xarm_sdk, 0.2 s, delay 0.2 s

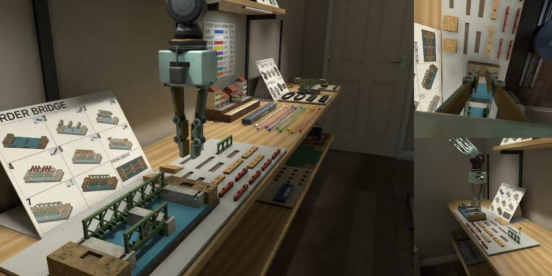R 886 304 158, -1 1 -100, -100 1 1, 19. Camera 490 1019 430, 42 -86 -29, -90 -44 0
arm.set_servo_cartesian([886.0, 303.6, 158.1, 179.6, 0.5, -90.6])
arm.set_gripper_position(92)

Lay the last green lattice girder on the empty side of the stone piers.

arm.set_servo_cartesian([907.9, 187.5, 157.5, 179.7, 0.1, -90.6])
